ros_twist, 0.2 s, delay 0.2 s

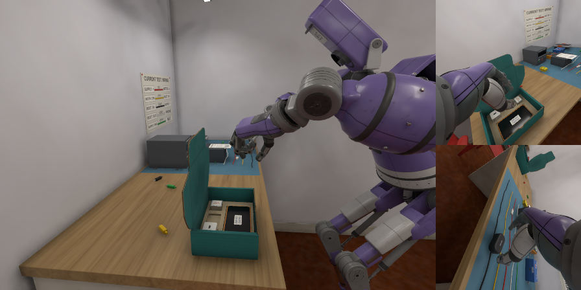R 451 -456 51, 50 -20 -85, 37 93 0, 46, tips 15 5 124, 15 89 125, 6 43 74, -10 40 66. L 536 307 215, 2 -45 -89, -91 37 -21, 22, tips 15 -29 124, 24 -65 125, 6 -65 125, -10 -41 66. Base. Camera 598 823 375, 4 -97 -25, -100 -3 -2

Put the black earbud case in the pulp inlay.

right_twist: {linear: {x: 0.011, y: -0.005, z: -0.045}, angular: {x: 0.00, y: 0.00, z: 0.00}}
right_gripper: {position: 0.030}
right_thumb: {thumb_x: 0.000, thumb_y: 0.017, thumb_z: 0.000}
right_index: {index_x: 0.000, index_y: -0.016, index_z: 0.000}
right_middle: {middle_x: 0.000, middle_y: 0.000, middle_z: 0.000}
right_ring: {ring_x: 0.000, ring_y: 0.000, ring_z: 0.000}
left_twist: {linear: {x: 0.000, y: 0.000, z: 0.000}, angular: {x: 0.00, y: 0.00, z: 0.00}}
left_gripper: {position: 0.022}
left_thumb: {thumb_x: 0.000, thumb_y: 0.000, thumb_z: 0.000}
left_index: {index_x: 0.000, index_y: 0.000, index_z: 0.000}
left_middle: {middle_x: 0.000, middle_y: 0.000, middle_z: 0.000}
left_ring: {ring_x: 0.000, ring_y: 0.000, ring_z: 0.000}
cmd_vel: {linear: {x: 0.000, y: 0.000}, angular: {z: 0.00}}
